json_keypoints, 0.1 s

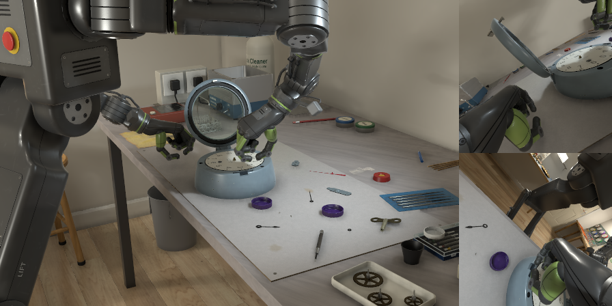R 382 -244 91, 7 21 -97, -87 49 5, 1, tips 17 35 106, 18 60 108, 6 44 74, -10 40 66, -21 39 60. L 449 45 25, 16 -34 -93, -83 47 -31, 3, tips 17 -34 107, 18 -60 107, 6 -43 74, -10 -40 66, -21 -39 59. Base. Camera -638 -989 554, 74 59 -33, 61 -79 -4
{"right": {"points": [374.0, -270.2, 208.2, 391.0, -249.6, 90.8, 372.5, -239.2, 91.8], "thumb": [17.5, 35.4, 105.8], "index": [18.3, 59.7, 107.5], "middle": [6.3, 43.6, 74.2], "ring": [-9.6, 40.3, 65.5], "little": [-21.4, 39.2, 59.5]}, "left": {"points": [430.3, 85.6, 136.8, 439.7, 50.2, 21.9, 458.4, 39.6, 29.0], "thumb": [17.4, -33.9, 106.6], "index": [18.3, -59.7, 107.4], "middle": [6.1, -43.4, 74.2], "ring": [-10.0, -40.2, 66.2], "little": [-21.4, -39.3, 59.4]}, "base": [0.0, 0.0, 0.000]}

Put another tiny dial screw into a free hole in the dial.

{"right": {"points": [377.8, -281.5, 210.6, 388.6, -273.8, 90.9, 370.3, -262.8, 91.9], "thumb": [17.5, 35.3, 105.8], "index": [18.3, 59.8, 107.5], "middle": [6.2, 43.6, 73.9], "ring": [-9.6, 40.3, 65.1], "little": [-21.2, 39.3, 59.1]}, "left": {"points": [430.3, 85.4, 136.9, 439.6, 50.2, 21.9, 458.5, 39.4, 29.0], "thumb": [17.3, -33.7, 106.7], "index": [18.2, -59.8, 107.5], "middle": [6.0, -43.3, 73.4], "little": [-21.1, -39.3, 59.5]}}
